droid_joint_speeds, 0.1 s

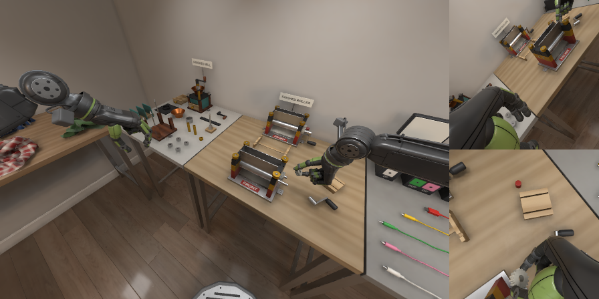R joints 103 60 -111 109 84 -67 151, 495 -245 102, 30 63 -71, 1 -75 -66, 14, tips 16 26 124, 16 65 125, 6 45 62, -10 43 56, -22 42 51. L joints 102 75 -86 104 110 -69 -22, 449 309 233, 0 0 -100, -64 77 0, 36, tips 15 -21 125, 24 -72 125, 6 -73 126, -10 -41 66, -21 -39 60. Torso joints 433. Base. Camera 103 8 549, 74 6 -67, 8 -100 0

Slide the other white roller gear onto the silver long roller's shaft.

[0.01, 0.01, 0.00, 0.03, -0.01, -0.01, 0.02, 1.00, 0.000, 0.000, 0.000, 0.000, 0.000, 0.000, 0.000, 0.000, 0.000, 0.000, 0.000, 0.000, 0.000, 0.000, 0.000, 0.00, 0.02, 0.00, 0.02, 0.00, 0.00, 0.00, 0.62, 0.000, 0.000, 0.000, 0.000, 0.000, 0.000, 0.000, 0.000, 0.000, 0.000, 0.000, 0.000, 0.000, 0.000, 0.000, 0.000, 0.000, 0.000, 0.00]
